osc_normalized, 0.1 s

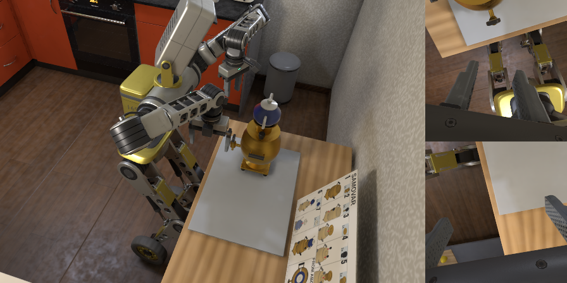R 267 -149 314, 0 0 -100, 99 11 0, 110. L 261 77 378, 2 0 -100, -42 -91 -1, 42. Base. Camera 550 -925 1202, -23 65 -73, 93 38 5

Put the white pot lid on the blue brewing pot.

[0.000, 0.000, 0.000, 0.000, 0.000, 0.000, -1.00, -0.007, 0.000, -0.004, 0.003, 0.009, 0.000, 0.24, 0.000, 0.000, 0.000]
